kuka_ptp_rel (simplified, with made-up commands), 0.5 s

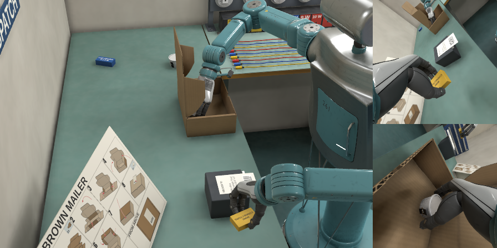R joints 97 87 -97 120 87 -36 -39, 495 -343 790, 30 -16 -94, 45 89 0, 84, tips 15 -1 125, 21 101 126, 4 95 126. L joints 112 48 -93 71 124 -69 -70, 634 257 903, 17 1 -98, -8 100 0, 36, tips 16 -21 125, 21 -71 125, 4 -71 125. Torso joints 162. Base. Camera 1056 911 1753, -31 -75 -59, -92 39 -1

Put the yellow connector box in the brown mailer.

R: PTP_REL {A1 2.20, A2 1.13, A3 2.94, A4 1.32, A5 2.51, A6 -4.43, A7 0.09}
R: GRIP(88.7)
R: SET_index({index_x 0.1, index_y 3.1, index_z -0.6})
L: PTP_REL {A1 0.01, A2 0.06, A3 0.00, A4 0.08, A5 0.00, A6 0.01, A7 0.02}
L: GRIP(20.9)
